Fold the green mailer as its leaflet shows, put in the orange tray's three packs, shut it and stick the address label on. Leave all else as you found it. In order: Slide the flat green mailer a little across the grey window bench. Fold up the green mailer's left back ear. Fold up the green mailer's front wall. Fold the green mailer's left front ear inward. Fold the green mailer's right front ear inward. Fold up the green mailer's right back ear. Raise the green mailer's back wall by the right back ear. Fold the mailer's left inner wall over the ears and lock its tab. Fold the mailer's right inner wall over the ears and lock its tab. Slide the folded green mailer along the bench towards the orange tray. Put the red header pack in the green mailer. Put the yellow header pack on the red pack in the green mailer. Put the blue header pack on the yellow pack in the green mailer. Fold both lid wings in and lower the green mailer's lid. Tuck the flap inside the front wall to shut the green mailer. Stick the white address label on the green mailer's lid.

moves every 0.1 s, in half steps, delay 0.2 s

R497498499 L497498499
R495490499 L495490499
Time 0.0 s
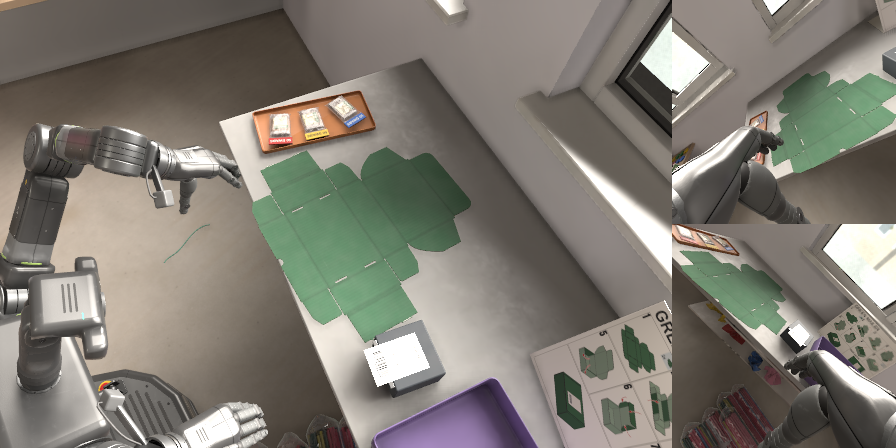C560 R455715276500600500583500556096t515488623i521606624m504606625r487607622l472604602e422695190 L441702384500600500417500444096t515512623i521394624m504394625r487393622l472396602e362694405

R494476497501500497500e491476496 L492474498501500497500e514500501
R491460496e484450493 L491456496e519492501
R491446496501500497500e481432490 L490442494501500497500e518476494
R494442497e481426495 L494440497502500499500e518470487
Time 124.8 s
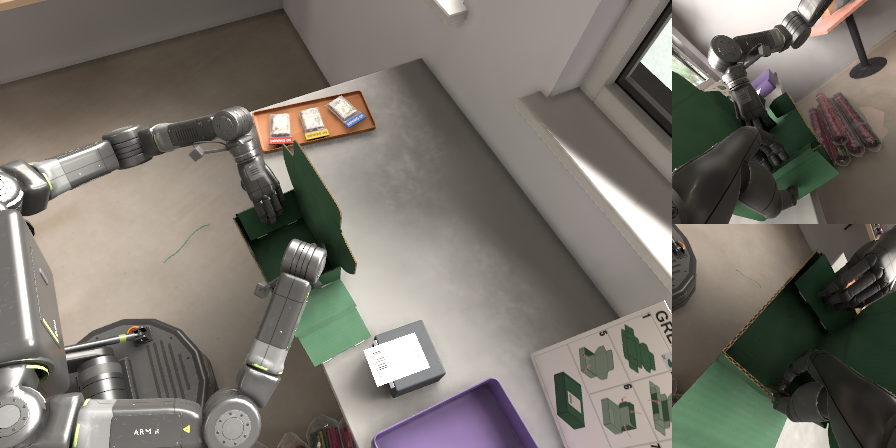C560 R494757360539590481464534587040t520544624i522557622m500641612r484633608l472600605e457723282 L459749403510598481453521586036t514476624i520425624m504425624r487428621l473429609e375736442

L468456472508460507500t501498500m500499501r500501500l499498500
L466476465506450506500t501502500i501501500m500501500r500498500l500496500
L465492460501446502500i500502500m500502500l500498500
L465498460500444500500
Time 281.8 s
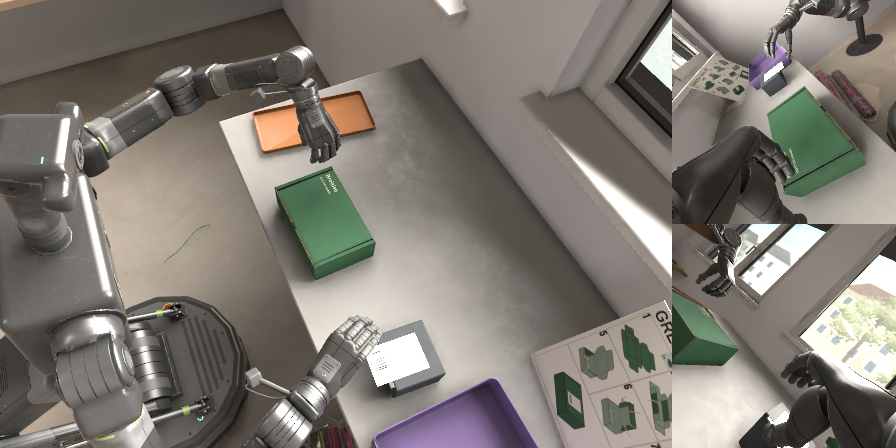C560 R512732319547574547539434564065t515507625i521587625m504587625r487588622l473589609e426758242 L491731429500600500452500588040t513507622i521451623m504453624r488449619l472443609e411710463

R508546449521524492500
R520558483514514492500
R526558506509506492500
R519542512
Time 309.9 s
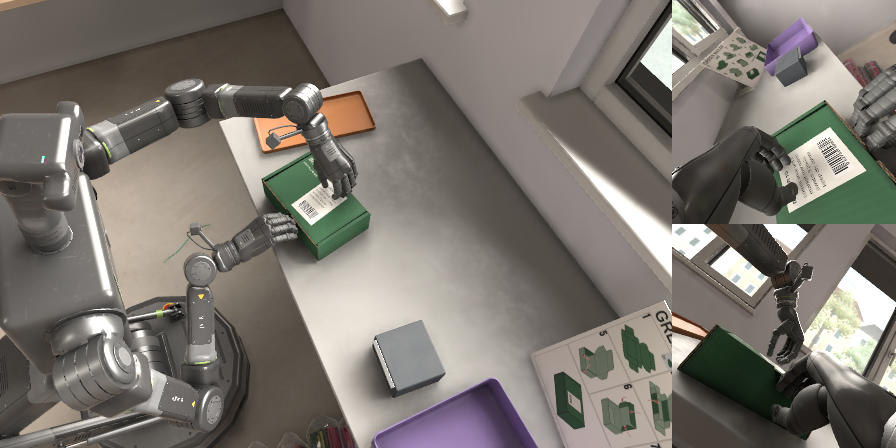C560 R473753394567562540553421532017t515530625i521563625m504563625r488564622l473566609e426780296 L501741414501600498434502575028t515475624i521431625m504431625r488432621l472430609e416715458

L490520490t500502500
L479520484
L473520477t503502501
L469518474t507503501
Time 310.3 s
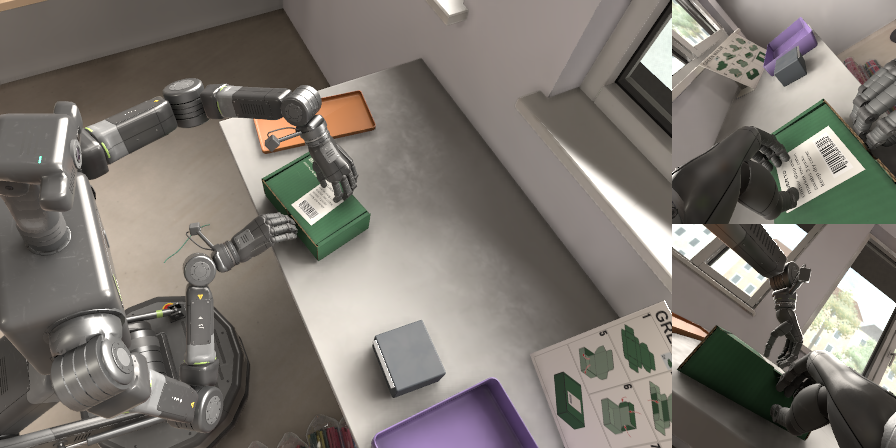C560 R473753394568562540553421532017t515530625i521563625m504563625r488564622l473566609e426780296 L500742414502600499434502575036t512478624i521427625m504427625r488427621l472425609e415715458

L469518474t510503502
L470518476t512503502
L469518474t513503502
L469518474t514502502
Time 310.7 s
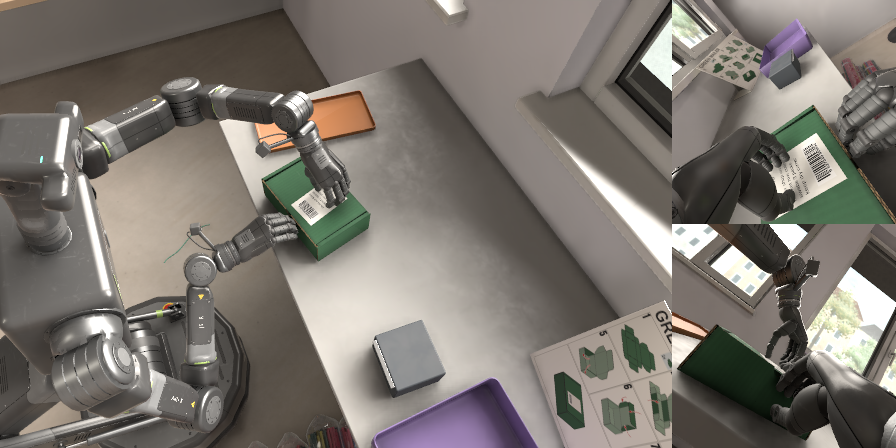C560 R473753394568562540553421532017t515530625i521563625m504562625r488564622l473566609e426780296 L496743410503600500434502575037t508479623i521427625m504427625r488427621l472425609e413716460

L469518474t514502501
L469518474t513502501
L469520474t512502501
R498496497 L470514476
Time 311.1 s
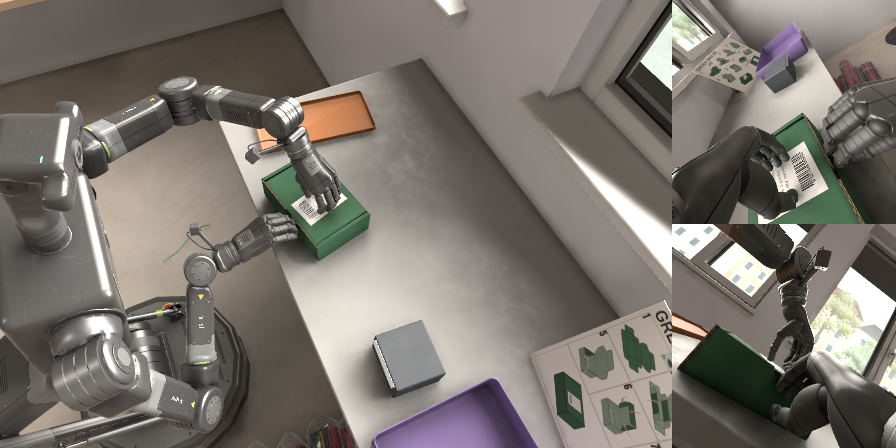C560 R473753394567562540553421532017t515530625i521563625m504562625r488564622l473566609e426780296 L490743405503600500434502575038t513479624i521427625m504427625r488427621l472425609e411717462

R494486482e507496492 L478494483
R491474468e508496482 L487468494
R496462458e510494478 L490440510496496498500t502500500
R506458455501500497500e515492475 L483430526498492497500t493499499
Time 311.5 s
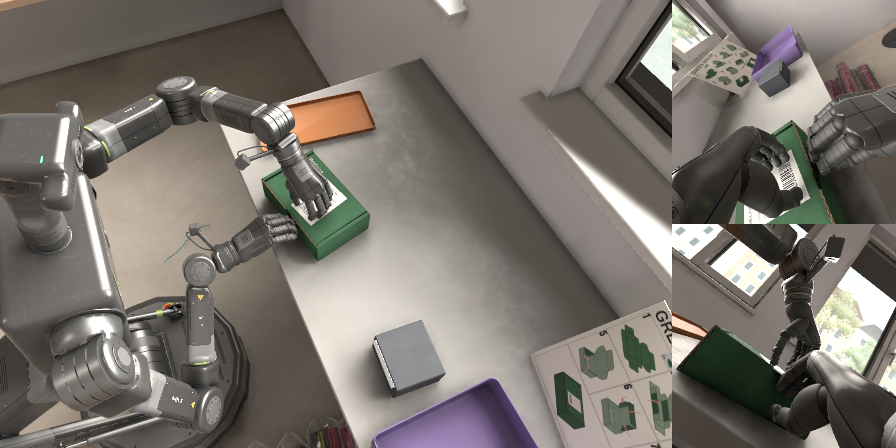C560 R473752392567562540553421532017t515530625i521563625m504562625r488564622l473566609e427780295 L485743401501600499434501575039t521481625i521427625m504427625r488427621l472425609e410718463

R521454456502500496500e527488471 L473442553498486497500t491498499
R533454458503500494500e535484468 L465456576496480498500
R536452458505500493500e538482466 L458462587496478498500
R536452458503498494500 L458464587499476498500
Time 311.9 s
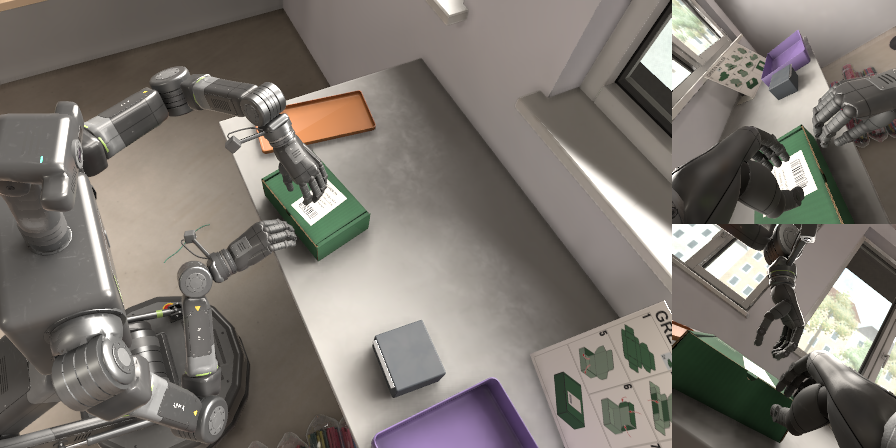C560 R474744384568561541552420531017t515530625i521563625m504563625r488564622l473566609e430779290 L482731407503600498430504571038t519480625i521427625m504427625r488427621l472425609e406712467

R538452457504498495500 L458462587499476498500
R539450456503500494500 L459462584498478497500e428482531
R537452456505500493500 L464468574498482497500
R536452458505500493500 L470474559499484498500
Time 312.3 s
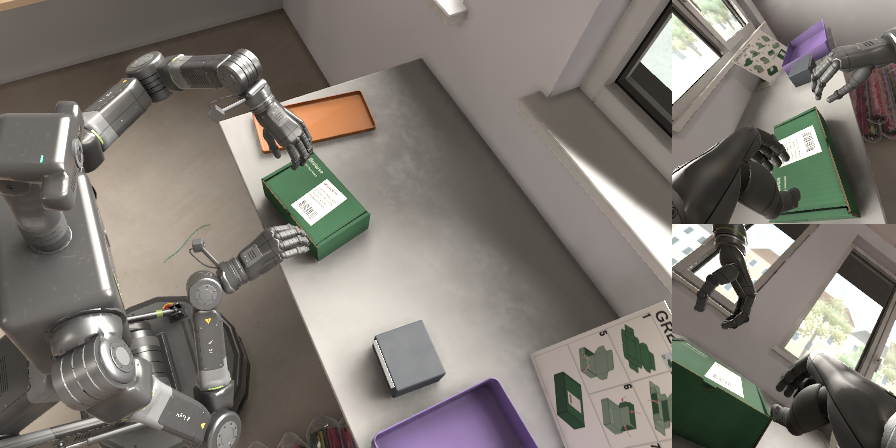C560 R482734375570556543548417530017t515530625i521563625m504563625r488564622l473566609e438774283 L474723426506600497419507558037t515479624i521427625m504427625r488427621l472425609e391710475

R537458460504500495500 L482486533
R534464467504500495500 L494494510500496500500
R520478479
L499498498
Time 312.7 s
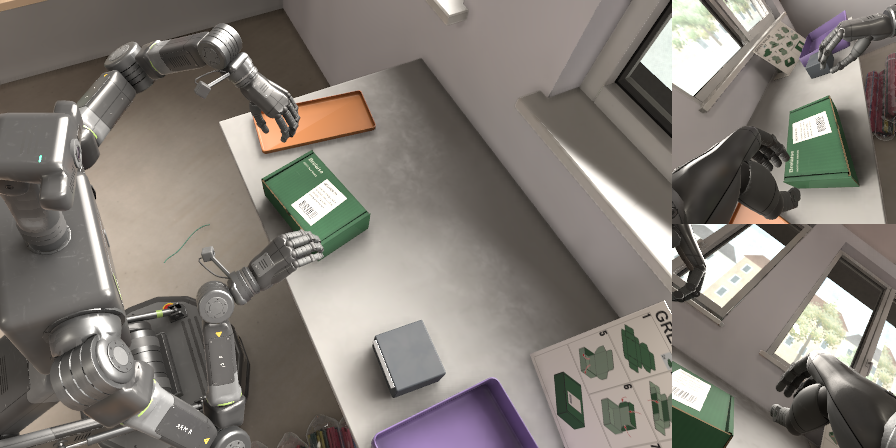C560 R490724367573552545544414527017t515530625i521563625m504563625r488564622l473566609e445768275 L468718439508600496413509549037t515479624i521427625m504427625r488427621l472425609e380707479

hold
hold
hold
hold
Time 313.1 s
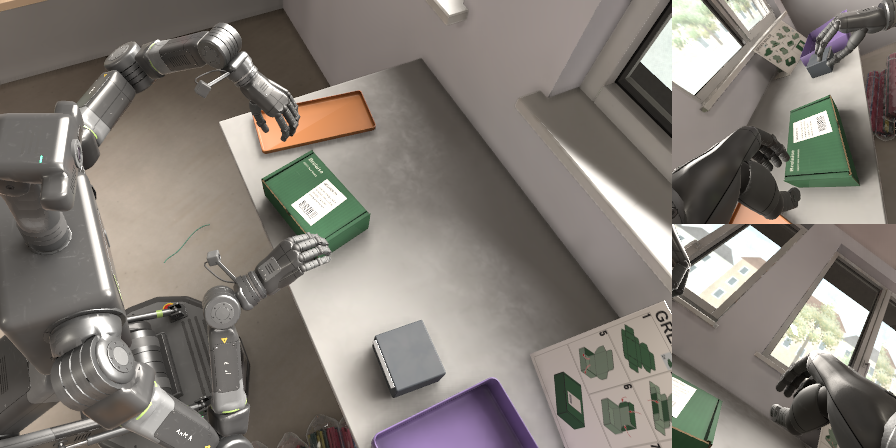C560 R493722364573550546543414526017t515530625i521563625m504563625r488564622l473566609e447766272 L468718439508600496413509548037t515479624i521427625m504427625r488427621l472425609e380707479

hold
hold
hold
hold
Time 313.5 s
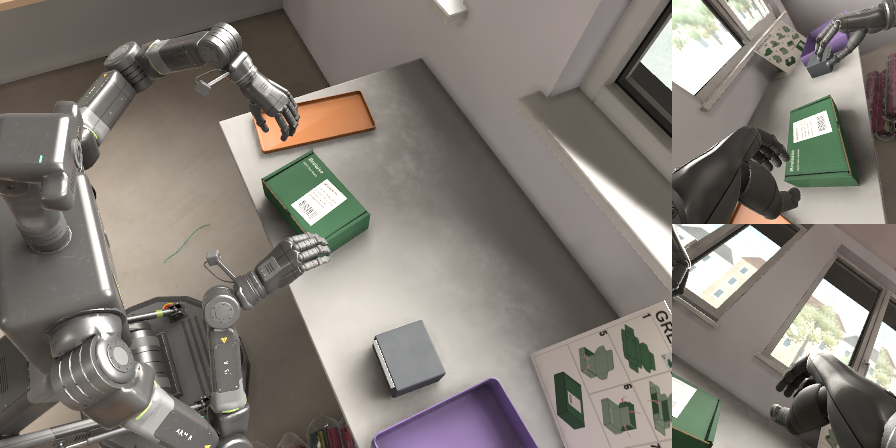C560 R493722364573550546543414526017t515530625i521563625m504563625r488564622l473566609e446766272 L468718439508600496413509548037t515479624i521427625m504427625r488427621l472425609e380707479

hold
hold
hold
hold
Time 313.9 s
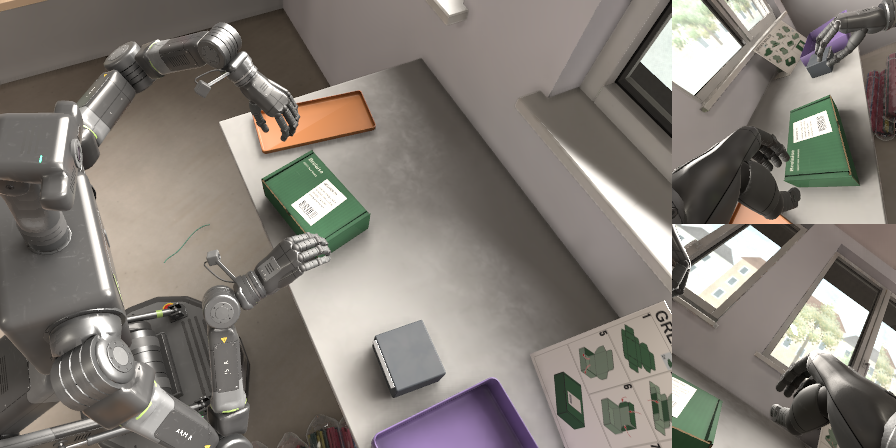C560 R493722364573550546543414526017t515530625i521563625m504563625r488564622l473566609e446766272 L468718439508600496413509548037t515479624i521427625m504427625r488427621l472425609e380707479

done
